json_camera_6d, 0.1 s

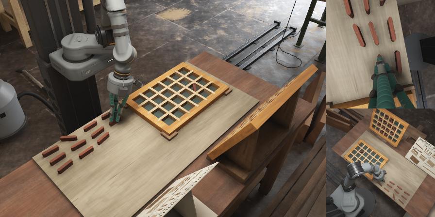R -209 41 1285, -22 84 49, -95 -29 8, 15. Base. Camera 963, 1 -72 -69
{"arm": {"position": [-0.209, 0.041, 1.285], "rotation": [-0.212, 0.452, -0.867, -0.953, -0.293, 0.080], "gripper": 0.015}, "base": [0.000, 0.000, 0.000]}

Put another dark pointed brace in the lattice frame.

{"arm": {"position": [-0.209, 0.039, 1.284], "rotation": [-0.211, 0.452, -0.867, -0.953, -0.292, 0.080], "gripper": 0.009}, "base": [0.000, 0.000, 0.000]}
